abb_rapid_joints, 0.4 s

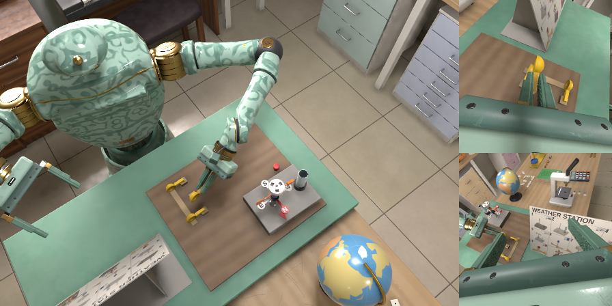R joints 119 38 -51 98 -120 100 -12, 567 -115 437, 57 58 -57, 71 -70 0, 110. L joints 127 74 -113 122 -77 43 -38, 514 202 144, 35 -69 -63, -89 -46 0, 9. Torso joints 193. Camera 952 169 1201, -44 13 -89, 35 94 -4
T_ROB_R: MoveAbsJ [118.8,38.3,-50.5,97.7,-120.0,99.9,-11.5], vmax, fine, tool0;
T_ROB_R: g_MoveTo 110.0;
T_ROB_L: MoveAbsJ [127.1,74.2,-113.3,122.4,-76.8,43.1,-38.3], vmax, fine, tool0;
T_ROB_L: g_MoveTo 8.9;
Set_torso [193.1];

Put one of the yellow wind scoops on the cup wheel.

T_ROB_R: MoveAbsJ [118.3,38.5,-50.6,97.9,-120.1,99.6,-11.4], vmax, fine, tool0;
T_ROB_L: MoveAbsJ [133.8,77.7,-113.6,118.2,-87.3,47.4,-22.2], vmax, fine, tool0;
T_ROB_L: g_MoveTo 0.3;
Set_torso [195.8];
